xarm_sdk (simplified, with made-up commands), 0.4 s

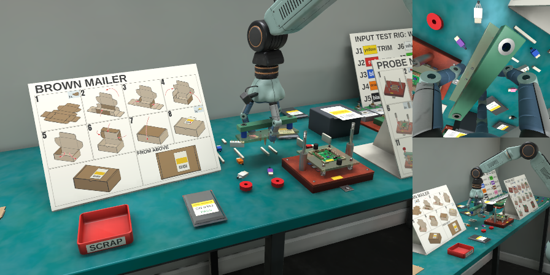R 502 117 89, 0 0 -100, 100 1 0, 56, tips 0 -41 147, 28 19 146, -28 19 146. Base. Camera -232 486 424, 89 -24 -39, -28 -96 -5
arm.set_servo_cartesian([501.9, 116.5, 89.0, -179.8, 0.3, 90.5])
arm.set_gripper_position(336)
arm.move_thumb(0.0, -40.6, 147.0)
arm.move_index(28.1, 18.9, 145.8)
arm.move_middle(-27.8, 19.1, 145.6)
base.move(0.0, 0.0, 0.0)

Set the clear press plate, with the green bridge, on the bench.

arm.set_servo_cartesian([505.1, 127.0, 44.6, -180.1, 0.0, 90.5])
arm.set_gripper_position(245)
arm.move_thumb(0.0, -32.6, 145.0)
arm.move_index(28.1, 14.8, 144.9)
arm.move_middle(-27.6, 13.9, 144.7)
